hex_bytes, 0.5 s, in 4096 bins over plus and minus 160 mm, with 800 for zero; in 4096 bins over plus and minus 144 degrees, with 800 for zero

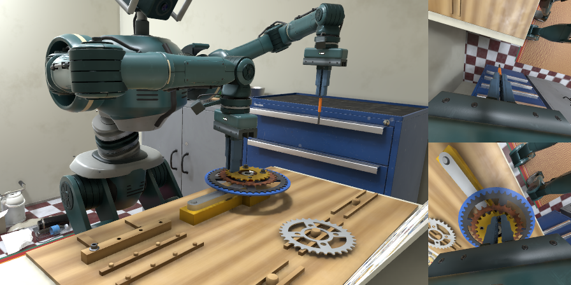R 50 237 783, 0 100 0, -47 0 88, 8. L 312 88 1052, 0 100 0, -76 0 65, 4. Base. Camera 321, 1 23 97, 100 -4 0

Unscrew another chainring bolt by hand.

7FD8037FF80080183BC99800800800800800800FF4800800800
